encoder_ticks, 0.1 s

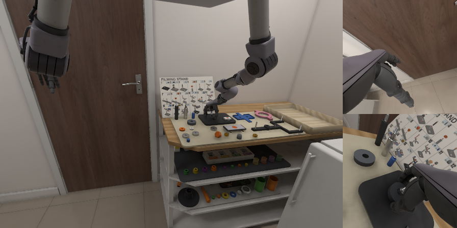R joints -5 25 68 55 -33 -44, 380 -442 41, 0 0 -100, 97 25 0, 59, tips 14 8 124, 24 82 125, 5 83 125, -12 43 56, -28 40 51. L joints 21 21 79 22 -64 -4, 592 425 272, 0 0 -100, -100 0 0, 96, tips 15 12 123, 26 -105 124, 5 -106 125, -16 -106 122, -40 -102 103. Torso joints 788. Base. Camera -395 246 471, 83 -41 -38, -44 -90 1
1990,2333,2818,2674,1668,1553,59,14,8,124,24,82,125,5,83,125,-12,43,56,-28,40,51,2289,2285,2944,2303,1323,1998,96,15,12,123,26,-105,124,5,-106,125,-16,-106,122,-40,-102,103,788,0,0,2048

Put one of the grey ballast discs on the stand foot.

1958,2341,2890,2627,1650,1624,70,15,4,124,24,88,125,5,89,125,-12,42,61,-27,37,57,2289,2285,2944,2303,1323,1997,96,15,12,123,26,-105,124,5,-106,125,-16,-106,122,-40,-102,103,788,0,0,2048
